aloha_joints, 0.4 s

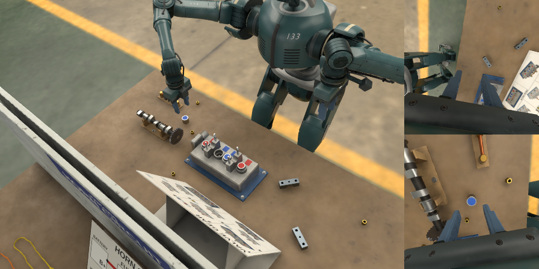R joints 112 52 -119 109 -80 75 -38, 434 -246 95, -1 0 -100, -100 -1 1, 46. L joints 135 70 -98 114 -61 113 -40, 332 314 317, 2 -1 -100, 100 0 2, 40. Torso joints 332. Base. Camera 1056 628 1141, -41 -51 -76, -66 73 -14
[2.361, 1.213, -1.719, 1.994, -1.056, 1.966, -0.704, 0.36, 1.963, 0.914, -2.082, 1.906, -1.400, 1.316, -0.668, 0.42, 0.332, 0.000, 0.000, 0.000]

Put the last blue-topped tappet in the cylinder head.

[2.360, 1.230, -1.719, 2.000, -1.062, 1.976, -0.713, 0.36, 1.905, 0.888, -2.130, 1.889, -1.452, 1.228, -0.657, 0.42, 0.332, 0.000, 0.000, 0.000]
